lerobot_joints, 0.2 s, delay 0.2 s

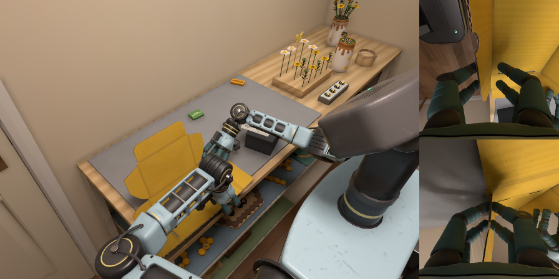R joints 39 32 -33 69 -86 82 25, 539 -146 47, -2 78 -62, -97 15 21, 0, tips 19 -3 130, 19 8 131, -19 6 130, -19 -6 130. L joints 70 19 -87 105 -112 77 84, 388 -59 61, 6 -24 -97, 100 -4 7, 27, tips 18 21 131, 19 -21 131, -19 -23 131, -19 21 131. Torso joints 678. Base. Camera 40 360 846, 51 -52 -69, -72 -70 0
{"right_j1.pos": 38.8, "right_j2.pos": 32.0, "right_j3.pos": -32.5, "right_j4.pos": 68.5, "right_j5.pos": -86.3, "right_j6.pos": 82.1, "right_j7.pos": 24.9, "right_grip.pos": 0, "right_thumb_x.pos": 18.6, "right_thumb_y.pos": -3.5, "right_thumb_z.pos": 130.3, "right_index_x.pos": 18.6, "right_index_y.pos": 8.5, "right_index_z.pos": 130.6, "right_middle_x.pos": -18.6, "right_middle_y.pos": 5.7, "right_middle_z.pos": 130.0, "right_ring_x.pos": -18.6, "right_ring_y.pos": -6.3, "right_ring_z.pos": 130.3, "left_j1.pos": 70.4, "left_j2.pos": 18.6, "left_j3.pos": -87.3, "left_j4.pos": 105.3, "left_j5.pos": -111.7, "left_j6.pos": 77.1, "left_j7.pos": 83.7, "left_grip.pos": 24, "left_thumb_x.pos": 18.3, "left_thumb_y.pos": 21.4, "left_thumb_z.pos": 130.6, "left_index_x.pos": 18.6, "left_index_y.pos": -21.4, "left_index_z.pos": 130.8, "left_middle_x.pos": -18.6, "left_middle_y.pos": -22.6, "left_middle_z.pos": 130.8, "left_ring_x.pos": -18.6, "left_ring_y.pos": 20.6, "left_ring_z.pos": 131.0, "t1.pos": 678.5, "forward.pos": 0.0, "left.pos": 0.0, "turn_left.pos": 0.0}

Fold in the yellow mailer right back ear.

{"right_j1.pos": 38.6, "right_j2.pos": 32.0, "right_j3.pos": -32.5, "right_j4.pos": 68.8, "right_j5.pos": -86.4, "right_j6.pos": 81.9, "right_j7.pos": 24.8, "right_grip.pos": 0, "right_thumb_x.pos": 18.1, "right_thumb_y.pos": 24.1, "right_thumb_z.pos": 110.8, "right_index_x.pos": 18.6, "right_index_y.pos": -33.8, "right_index_z.pos": 94.4, "right_middle_x.pos": -18.6, "right_middle_y.pos": -32.6, "right_middle_z.pos": 97.4, "right_ring_x.pos": -18.6, "right_ring_y.pos": 34.2, "right_ring_z.pos": 93.1, "left_j1.pos": 72.5, "left_j2.pos": 22.6, "left_j3.pos": -83.4, "left_j4.pos": 108.4, "left_j5.pos": -106.7, "left_j6.pos": 79.2, "left_j7.pos": 81.8, "left_grip.pos": 25, "left_thumb_x.pos": 18.3, "left_thumb_y.pos": 21.5, "left_thumb_z.pos": 130.6, "left_index_x.pos": 18.6, "left_index_y.pos": -22.4, "left_index_z.pos": 130.8, "left_middle_x.pos": -18.6, "left_middle_y.pos": -22.7, "left_middle_z.pos": 130.5, "left_ring_x.pos": -18.6, "left_ring_y.pos": 21.7, "left_ring_z.pos": 131.0, "t1.pos": 678.4, "forward.pos": 0.0, "left.pos": 0.0, "turn_left.pos": 0.0}
